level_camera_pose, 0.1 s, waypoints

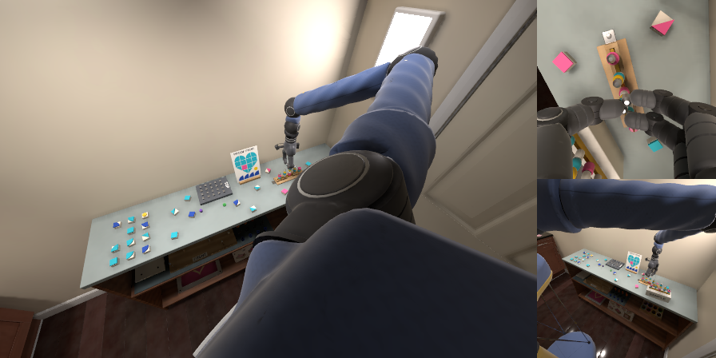R 117 769 801, 0 100 0, -11 0 99, 3, tips 0 -15 158, 15 13 160, -15 8 159. Base. Head -58 48. Camera 880, 0 75 66, 100 0 0
R529692450500600500489500599003t500500500i500500500m500500500 B500500500 E500500

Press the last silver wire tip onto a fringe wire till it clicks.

R542691455501600500488500599000t500502498i500497498
